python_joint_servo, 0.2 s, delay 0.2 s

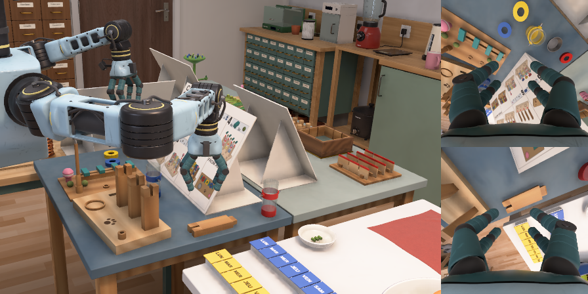R joints 107 78 -109 116 92 -87 71, 412 -339 136, -1 0 -100, 83 -55 0, 48, tips 19 -32 131, 19 32 131, -19 32 131, -19 -32 131. L joints 82 43 -65 103 -91 104 82, 473 149 221, 5 -10 -99, 92 39 1, 49, tips 19 32 131, 19 -33 131, -19 -32 131, -19 33 131. Torso joints 649. Base. Camera -276 -1210 661, 60 71 -36, 77 -64 4
right.servo_j([1.873, 1.364, -1.897, 2.025, 1.613, -1.522, 1.235])
right.gripper.move(0.048)
right.move_thumb(0.019, -0.032, 0.131)
right.move_index(0.019, 0.032, 0.131)
right.move_middle(-0.019, 0.032, 0.131)
right.move_ring(-0.019, -0.032, 0.131)
left.servo_j([1.427, 0.742, -1.138, 1.805, -1.593, 1.810, 1.438])
left.gripper.move(0.049)
left.move_thumb(0.019, 0.032, 0.131)
left.move_index(0.019, -0.033, 0.131)
left.move_middle(-0.019, -0.032, 0.131)
left.move_ring(-0.019, 0.033, 0.131)
torso.move(0.649)
base.move(0.000, 0.000, 0.000)

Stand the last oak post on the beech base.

right.servo_j([1.811, 1.406, -1.931, 2.077, 1.551, -1.448, 1.809])
right.move_index(0.019, 0.033, 0.131)
right.move_middle(-0.019, 0.033, 0.131)
right.move_ring(-0.019, -0.033, 0.131)
